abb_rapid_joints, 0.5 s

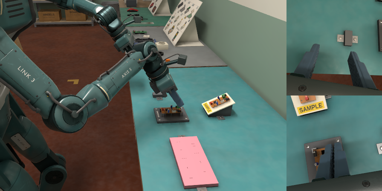R joints 32 5 -37 85 -1 -83 -136, 575 -82 72, 55 -7 -83, -13 -99 0, 3. L joints 63 53 -82 116 -140 62 56, 502 170 133, 57 -17 -81, -28 -96 1, 50. Torso joints 451. Base. Camera 279 -791 494, 21 86 -46, 97 -23 1
T_ROB_R: MoveAbsJ [31.9,4.6,-37.1,84.9,-0.7,-83.4,-136.4], vmax, fine, tool0;
T_ROB_R: g_MoveTo 3.4;
T_ROB_L: MoveAbsJ [62.7,52.5,-81.9,116.0,-140.2,61.7,56.2], vmax, fine, tool0;
T_ROB_L: g_MoveTo 50.0;
Set_torso [451.0];
Set_base [0.0,0.0,0.0];

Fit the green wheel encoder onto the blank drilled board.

T_ROB_R: MoveAbsJ [33.8,-0.1,-39.8,76.6,-3.1,-79.2,-133.2], vmax, fine, tool0;
T_ROB_R: g_MoveTo 0.4;
T_ROB_L: MoveAbsJ [62.6,52.6,-81.9,116.0,-140.2,61.6,56.2], vmax, fine, tool0;
Set_base [-0.1,0.0,0.0];
